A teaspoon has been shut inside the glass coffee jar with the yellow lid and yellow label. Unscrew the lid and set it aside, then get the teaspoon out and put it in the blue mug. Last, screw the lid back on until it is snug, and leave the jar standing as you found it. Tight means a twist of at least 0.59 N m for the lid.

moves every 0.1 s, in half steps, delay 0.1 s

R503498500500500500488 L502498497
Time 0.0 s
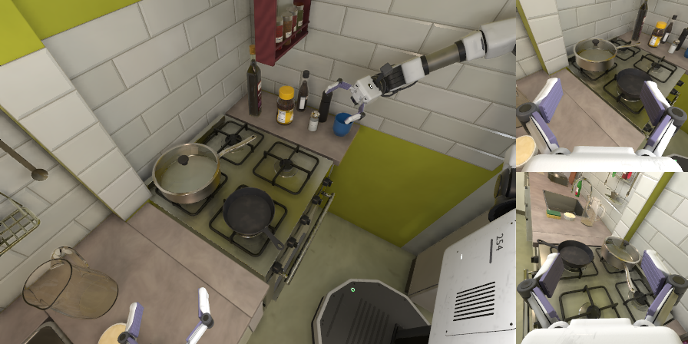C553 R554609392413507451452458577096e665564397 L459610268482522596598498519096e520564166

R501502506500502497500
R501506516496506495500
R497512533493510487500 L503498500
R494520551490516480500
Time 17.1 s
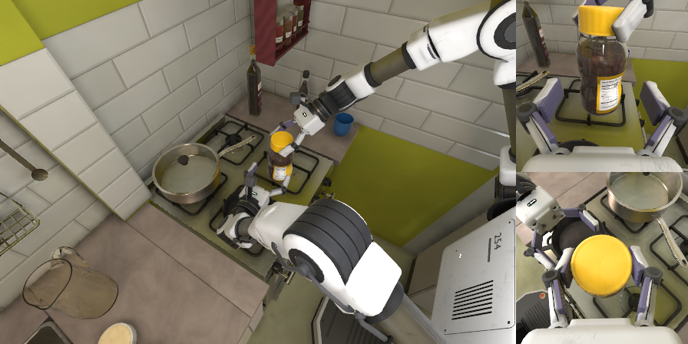C553 R511627372426563477470500596065e602540352 L506642358547503588588500453096e521580279

hold
hold
L508504506
L514510518
L525520539
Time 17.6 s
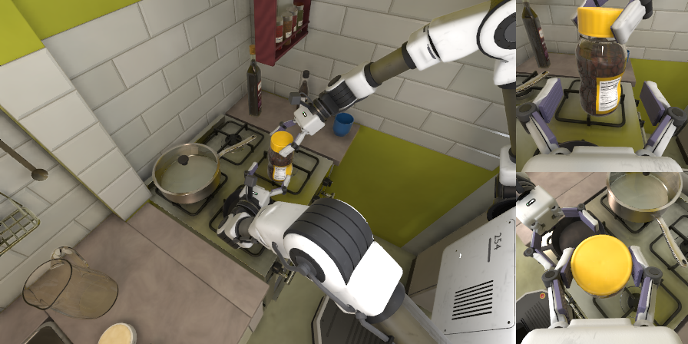C553 R511627372426563477470500596065e602540352 L506642359547503588588500453096e521580279

L532526554500498500493
L535526557
L531520549
L523512535
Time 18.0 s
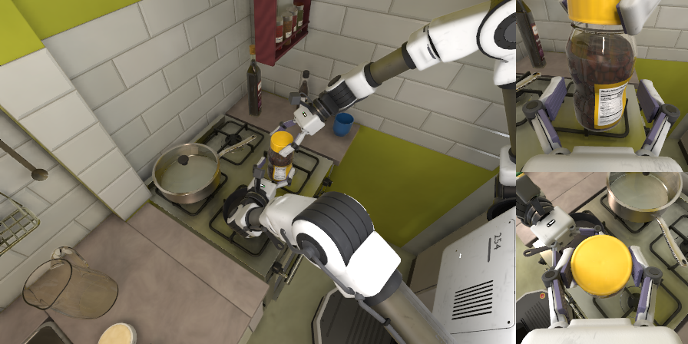C553 R511627372426563477471500596065e602540352 L512647369547503588588500453089e526586286

L516506522
L508502509
hold
hold
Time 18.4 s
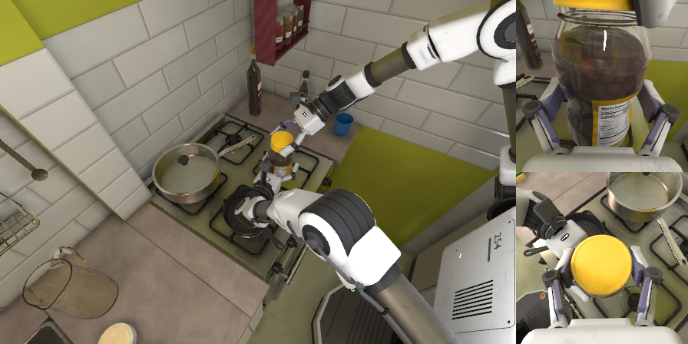C553 R512627372426563477470500596065e602540352 L515649375547503588588500453089e528589289

L502498497500500500460
L502498497500500500460
L502496497502500501460
L502496497502500501460
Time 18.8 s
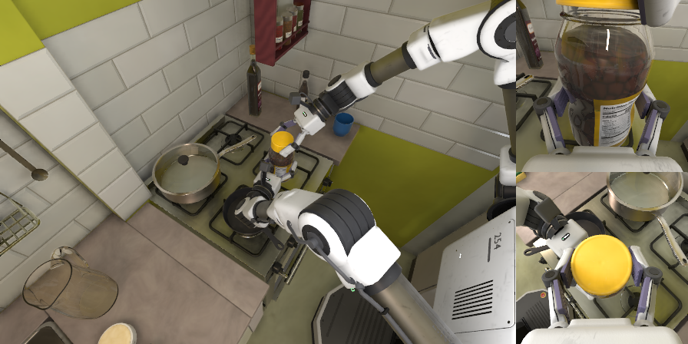C553 R512627372426564477471500596065e602540352 L515650375547503588588499453076e528590289

L502496497500500500490
L504498495500500500490
L502496497502502501490
hold
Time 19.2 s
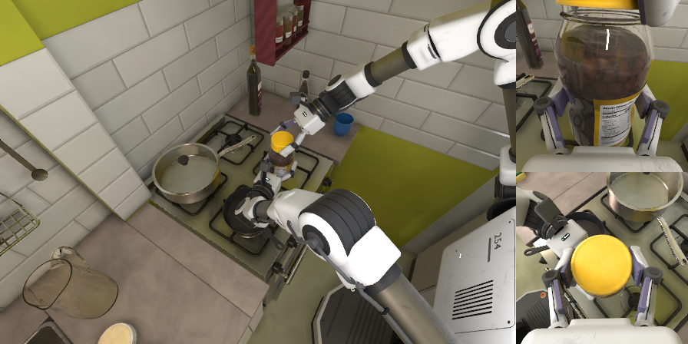C553 R512627372426564477470500596065e602540352 L515650375547503588589499453076e528589289

hold
hold
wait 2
R501498496500500503518
hold
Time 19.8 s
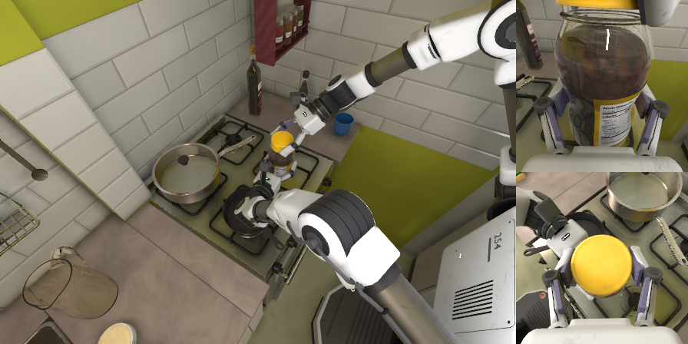C553 R512627372426563477471500596065e602539352 L515650375547503588588500453076e528590289

hold
R502500497 L501494496
R502500497502498494500
R502500497505496486500
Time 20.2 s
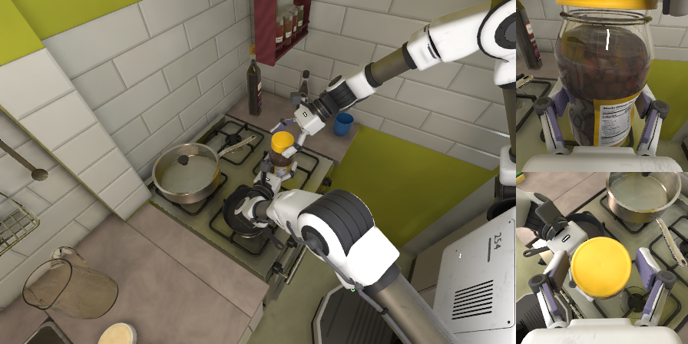C553 R512627372425563477471500596084e602539352 L515650375547503588588500453076e528590289

R504498495510496480500
R504498495515494474500
R504498495517494471500
R504498495516494469500
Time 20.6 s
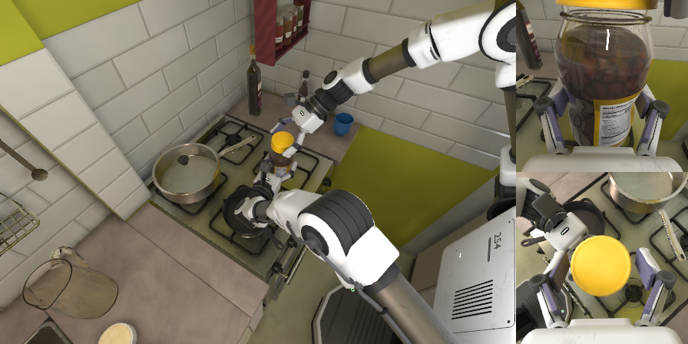C553 R512627372435573479467498595084e601539348 L515650375547503588588500453076e528590289

R504498495516492469500
R504498498516492469500
R506498499514492468500
R507498498514492468500
